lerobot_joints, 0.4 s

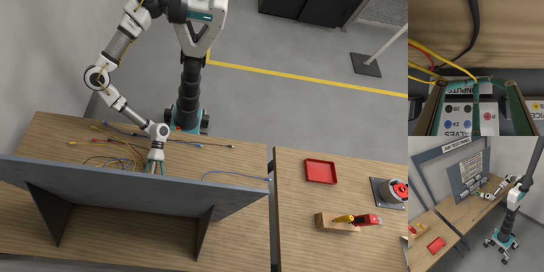R joints 58 33 -117 87 -29 -65 67, 679 -107 848, 94 1 -35, 16 87 47, 3, tips 0 -7 199, 8 4 197, -6 4 195. Torso joints 456. Base. Camera 911 23 1964, -45 7 -89, -10 99 13
{"j1.pos": 57.6, "j2.pos": 32.8, "j3.pos": -117.1, "j4.pos": 87.3, "j5.pos": -28.8, "j6.pos": -65.2, "j7.pos": 67.4, "grip.pos": 2, "thumb_x.pos": 0.0, "thumb_y.pos": -7.4, "thumb_z.pos": 198.8, "index_x.pos": 8.1, "index_y.pos": 4.2, "index_z.pos": 196.9, "middle_x.pos": -5.6, "middle_y.pos": 3.6, "middle_z.pos": 194.7, "t1.pos": 456.2, "forward.pos": 0.0, "left.pos": 0.0, "turn_left.pos": 0.0}

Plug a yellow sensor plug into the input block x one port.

{"j1.pos": 58.0, "j2.pos": 32.0, "j3.pos": -116.7, "j4.pos": 84.9, "j5.pos": -28.2, "j6.pos": -63.4, "j7.pos": 67.7, "grip.pos": 3, "thumb_x.pos": 0.0, "thumb_y.pos": 6.6, "thumb_z.pos": 193.8, "index_x.pos": -8.6, "index_y.pos": -5.7, "index_z.pos": 188.8, "middle_x.pos": 8.8, "middle_y.pos": -4.8, "middle_z.pos": 188.8, "t1.pos": 456.1, "forward.pos": 0.1, "left.pos": 0.1, "turn_left.pos": 0.0}
